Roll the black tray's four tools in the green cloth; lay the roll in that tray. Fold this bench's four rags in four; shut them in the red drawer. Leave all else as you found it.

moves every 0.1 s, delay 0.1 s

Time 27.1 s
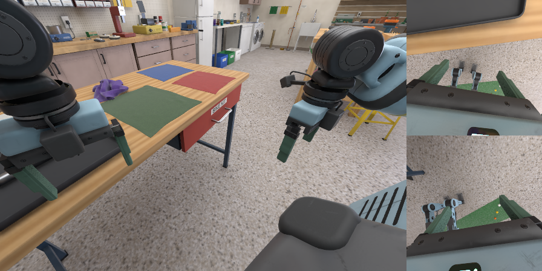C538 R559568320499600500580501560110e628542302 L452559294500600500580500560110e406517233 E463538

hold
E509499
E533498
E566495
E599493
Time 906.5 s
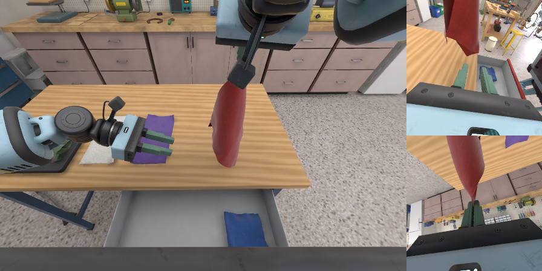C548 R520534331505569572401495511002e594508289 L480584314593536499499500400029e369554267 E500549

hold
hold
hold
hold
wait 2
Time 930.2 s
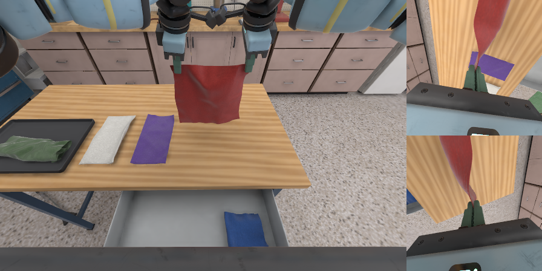C548 R534556361510595529499471596002e586513294 L482556363490595530498529404002e430509296 E500549

R500500468498499500500 L499500468498500499500
R501500465498499501500 L499500465498500499500e481491493
R500500463498500501500 L499500463498500499500e482489491
R500500464498500501500 L499500464498500499500
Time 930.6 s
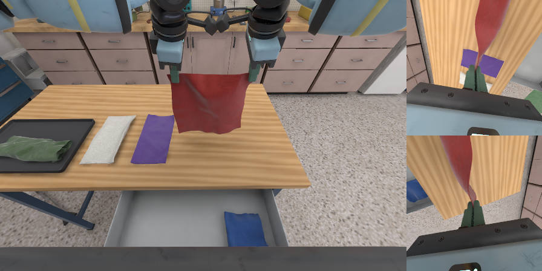C548 R534557346509596527499473596002e594510290 L481556349491596528498528404002e421505292 E500549

R500500466497500500500 L499501465497500499500
R500499468497500501500 L499499467
R499501468497500501500e511495492 L500500468497499500500
R499502466497500501500 L500501466497500499500
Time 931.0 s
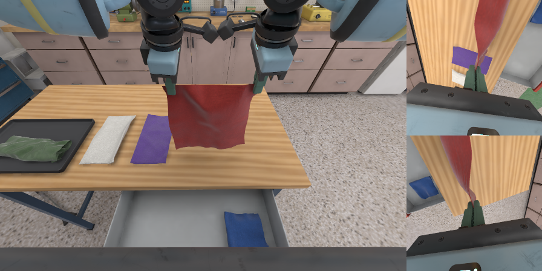C548 R534557332508597524499476597002e600509286 L481557334492597524499524403002e415503289 E500549

R500501465497500501500 L500502465497500499500e489495493
R500503466496500501500 L500503465496500499500e491495493
R499503469496500501500 L500503468496500499500e492496494
R499504472496500501500 L500504472496500499500e493498496
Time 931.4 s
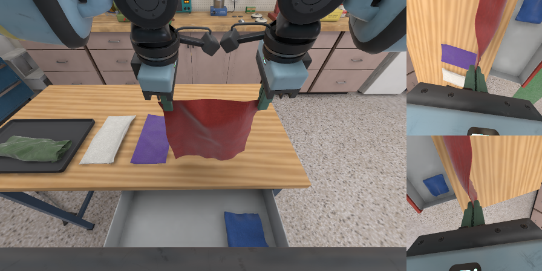C548 R534558317506598519499481598002e604508284 L481557319494598520499520402002e411501286 E500549

R500504478496500501500 L500505479496500499500e495500498
R500506486496500501500 L500506486496500499500
R500510495496501501500 L500510494496500500500
R500514501496500500500 L500513501496500500500
